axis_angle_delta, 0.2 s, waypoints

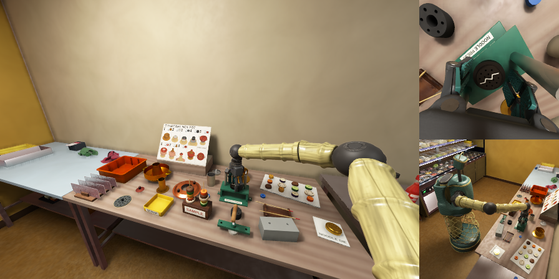R 875 -230 891, 1 -1 -100, 97 24 0, 73. Base. Camera 143 -8 1452, 94 -8 -32, -8 -100 0

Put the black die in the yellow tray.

position: 0.0 0.0 0.0; gripper: 5.2
base: 0.0 0.0 0.0
